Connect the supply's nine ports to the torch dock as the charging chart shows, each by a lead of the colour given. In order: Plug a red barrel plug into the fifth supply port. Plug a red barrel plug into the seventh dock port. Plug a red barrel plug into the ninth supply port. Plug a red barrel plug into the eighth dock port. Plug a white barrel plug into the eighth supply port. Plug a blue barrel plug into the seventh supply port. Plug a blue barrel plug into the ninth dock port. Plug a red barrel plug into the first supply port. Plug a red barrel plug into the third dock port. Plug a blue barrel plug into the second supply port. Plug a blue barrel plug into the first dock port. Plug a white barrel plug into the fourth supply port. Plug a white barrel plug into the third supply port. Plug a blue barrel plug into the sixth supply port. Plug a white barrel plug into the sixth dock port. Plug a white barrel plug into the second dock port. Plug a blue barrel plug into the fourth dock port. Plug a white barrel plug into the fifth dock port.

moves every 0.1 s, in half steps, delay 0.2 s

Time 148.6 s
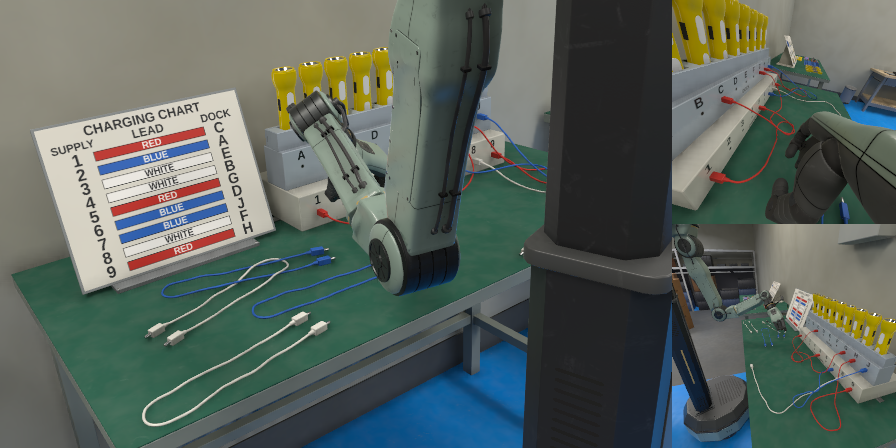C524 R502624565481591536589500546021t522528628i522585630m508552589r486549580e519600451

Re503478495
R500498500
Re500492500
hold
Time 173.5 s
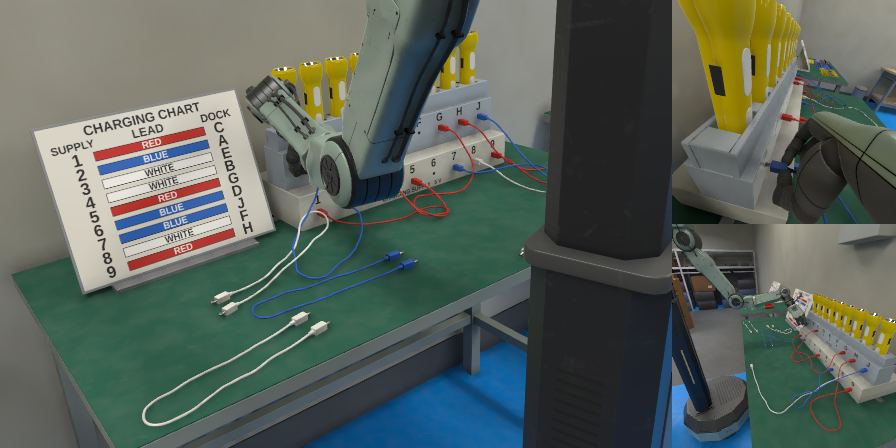C524 R480621595479590539588501547000t520542629i524568631m508554575r486552567e505580478

R496500501t504518491i502482489
Rt504520489i502481487
R494500502i504480487
R490500508503502501500
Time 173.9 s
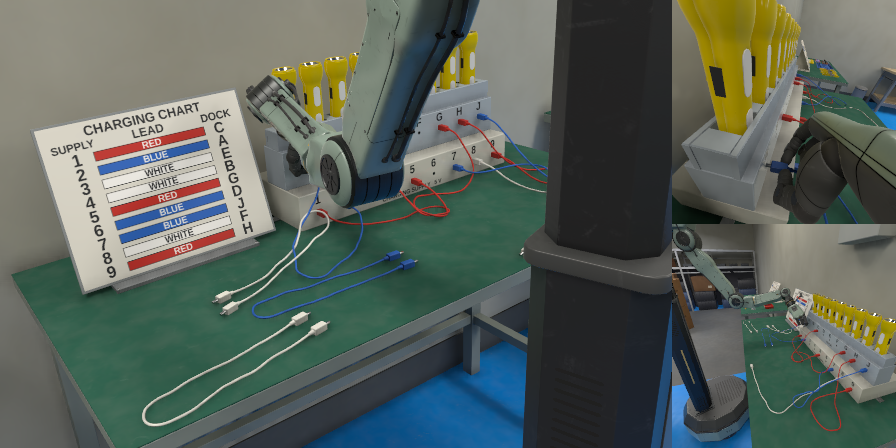C524 R480621595478589539588501547000t520542628i525568631m508554576r486552567e505580478

R485498511
R485500511
R485498513
R486500515
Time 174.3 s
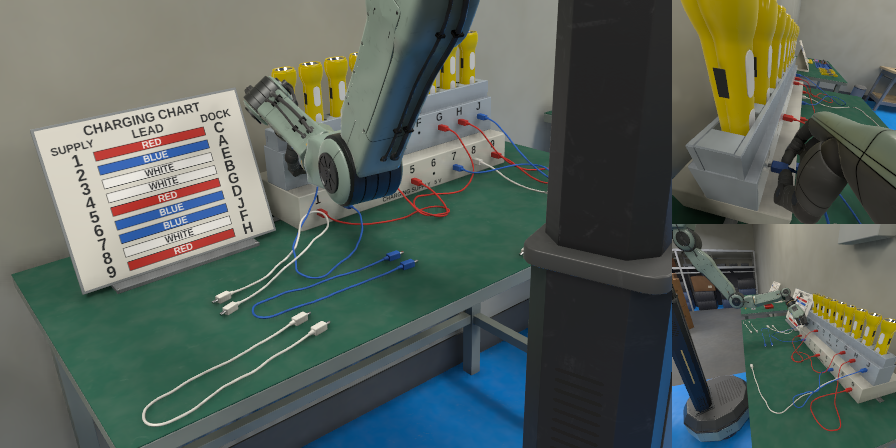C524 R479621596478589540589501546000t519543628i524569631m508554576r486552567e504579479

R486500515
R487500513
R487496511
R485498513
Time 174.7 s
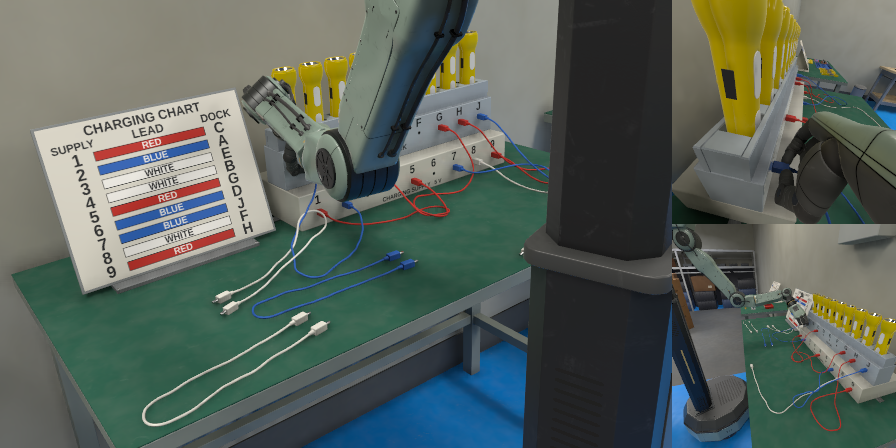C524 R478621597479589540589501546000t518543628i524569631m508554576r486552567e503578480

R487500511
R492500502
R497500497
hold
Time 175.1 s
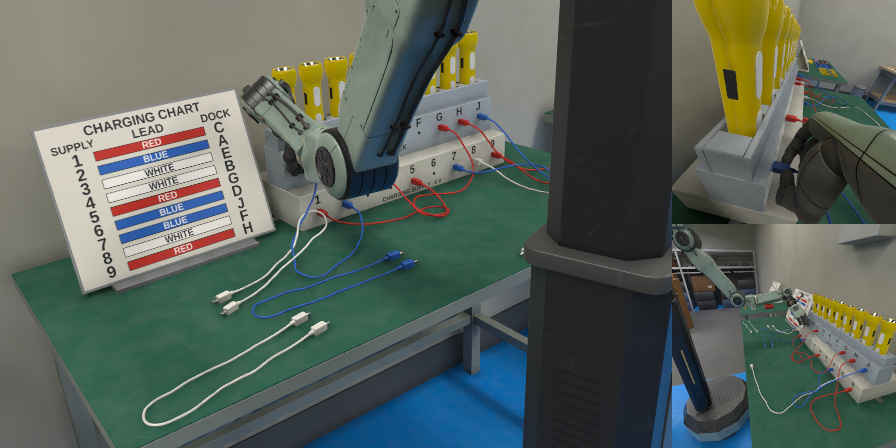C524 R478621598479589540589501546000t517543628i524569632m508554576r486552567e503578481

hold
R498500501t506517491i504482488
Rt503507497i502492496
Rt499500500i500500501
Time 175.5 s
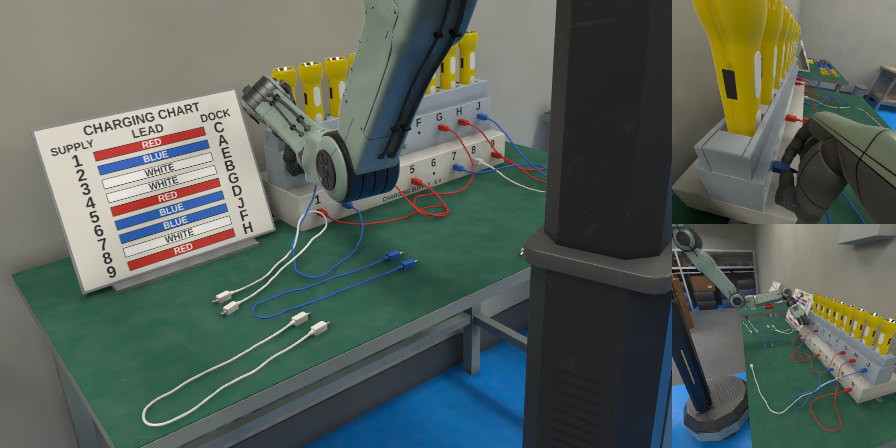C524 R478621598478589541589501546000t518543628i524569632m508554576r486552567e503578480

R498500501t500499500i500501500
hold
R501500497t501499500i500501499
R508488480t500497499i499502499
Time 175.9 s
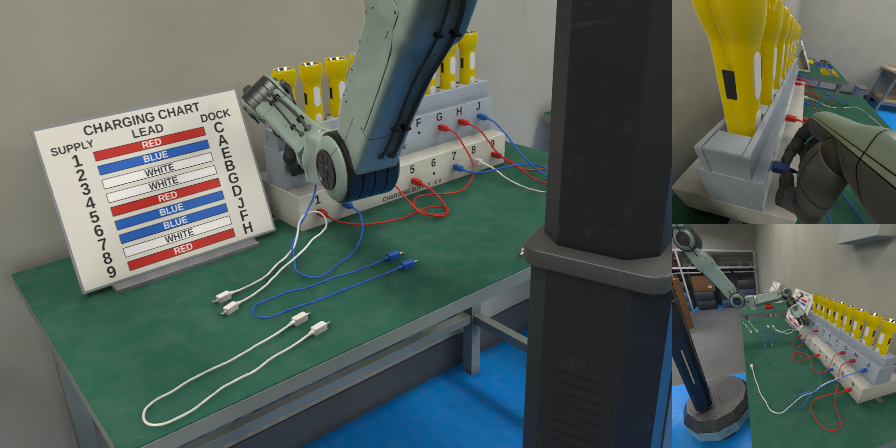C524 R478621597478589540589501546001t517542628i524571632m508554576r486552567e503578480

R516476459500496500500t501493500i499507499m500499503r500499502
R515476443500480500500t502492501i498509498m500499507r500497507
R513480437500464500500t503495501i499506499m500498509r500497508
R508480434500456500500t503499501i500502500m500499508r500497508
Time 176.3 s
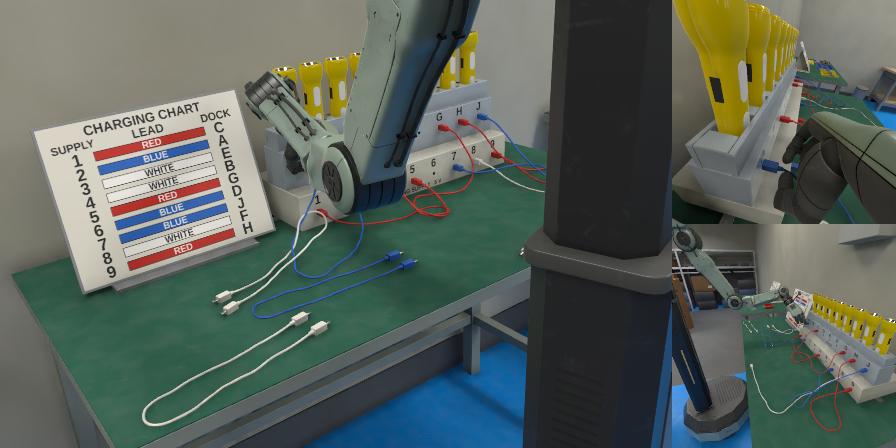C524 R480617592477589540587501549008t518537628i523575631m508553577r486552568e505581476

R501484424499446498500i500499500m500500507r500499506
R496488415499436498500
R490490411498432501500t501500500
R485492410498432501500r500500501
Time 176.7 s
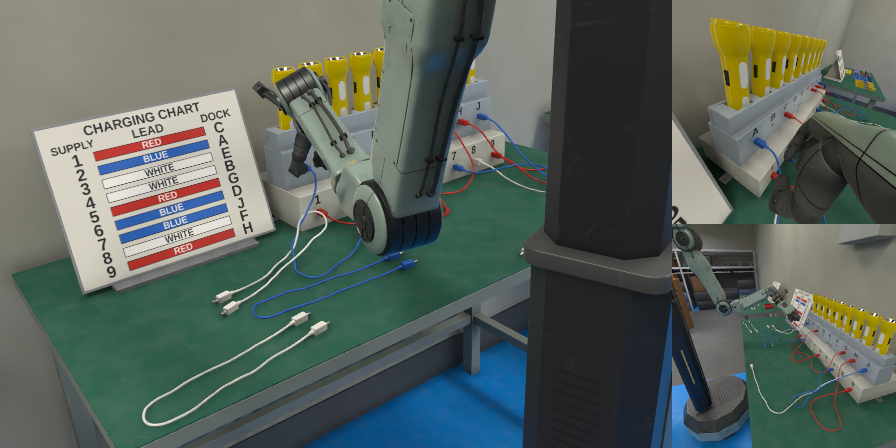C524 R480614575465589528563500578012t521535629i523579631m508552588r487548578e515590460

R482496411500432500500
R479500410500430500500
R476500407498428501500
R472502402498424501500
